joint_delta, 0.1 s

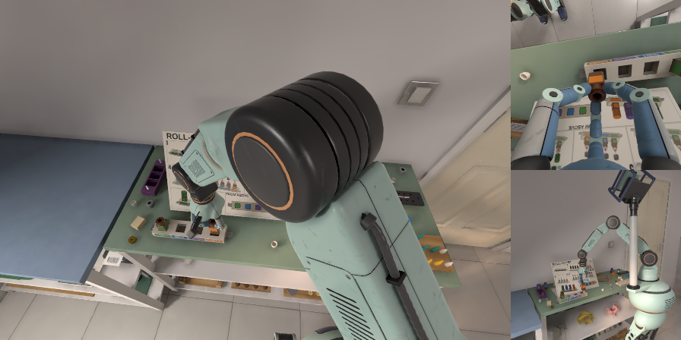R joints -48 38 102 -6 39 1, 332 380 920, -1 -2 -100, 61 79 -2, 22, tips 0 -17 146, 17 11 146, -18 10 146. Torso joints 316. Base. Camera 43 219 1562, 62 7 -78, 11 -99 0

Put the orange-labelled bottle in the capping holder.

R497513493505490501485t500505497i490497497m508496497
